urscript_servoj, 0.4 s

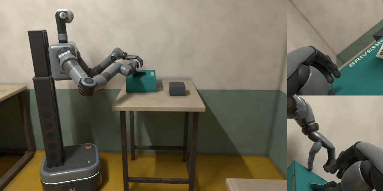R joints 23 58 -32 126 88 -14 -24, 549 -22 959, 39 68 -62, 30 54 79, 27, tips 17 25 123, 25 69 125, 6 69 124, -15 69 121. L joints 20 27 -20 122 15 -63 23, 623 123 952, 46 -16 -87, -82 29 -49, 45, tips 15 -7 124, 26 -69 124, 6 -69 124, -15 -70 121. Torso joints 561. Base. Camera 209 -1752 1318, 22 92 -31, 97 -24 -1
servoj([0.4086, 1.0088, -0.5498, 2.1994, 1.5381, -0.2488, -0.4259]) # right
rq_move(182) # right
set_thumb([0.017, 0.025, 0.123]) # right
set_index([0.025, 0.069, 0.125]) # right
set_middle([0.006, 0.069, 0.124]) # right
set_ring([-0.015, 0.069, 0.121]) # right
servoj([0.3563, 0.4781, -0.3421, 2.1276, 0.2653, -1.1079, 0.3933]) # left
rq_move(134) # left
set_thumb([0.015, -0.007, 0.124]) # left
set_index([0.026, -0.069, 0.124]) # left
set_middle([0.006, -0.069, 0.124]) # left
set_ring([-0.015, -0.070, 0.121]) # left
set_torso([0.561])
set_base([0.000, 0.000, 0.0000])

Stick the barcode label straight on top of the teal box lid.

servoj([0.4120, 0.8025, -0.5911, 2.1429, 1.0804, -0.3160, -0.1307]) # right
rq_move(180) # right
set_index([0.025, 0.068, 0.125]) # right
servoj([0.5539, 0.4553, -0.4190, 1.9339, 0.4992, -1.0616, 0.2567]) # left
rq_move(145) # left
set_thumb([0.017, -0.013, 0.124]) # left
set_index([0.025, -0.069, 0.124]) # left
